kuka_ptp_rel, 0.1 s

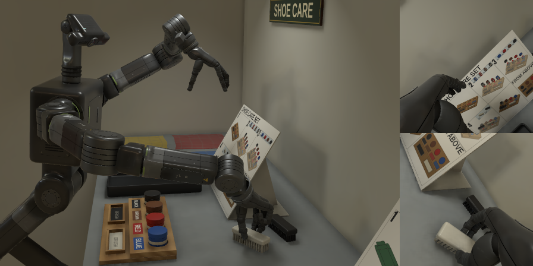R joints 94 56 -99 60 124 -55 -54, 600 -403 35, 0 0 -100, 70 71 0, 28, tips 15 25 124, 23 68 125, 6 68 125, -10 40 60, -21 40 54. L joints 122 18 -75 92 80 -101 72, 481 12 353, 0 0 -100, -100 0 0, 96, tips 15 12 123, 21 -106 124, 4 -106 125, -13 -107 122, -28 -104 102. Torso joints 234. Base. Camera 491 -1529 602, -2 97 -25, 100 2 0

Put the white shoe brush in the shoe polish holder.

R: PTP_REL {A1 0.20, A2 0.12, A3 -0.01, A4 0.18, A5 -0.10, A6 -0.12, A7 0.17}
R: GRIP(13.1)
R: SET_little({little_x -0.4, little_y 0.8, little_z -1.1})
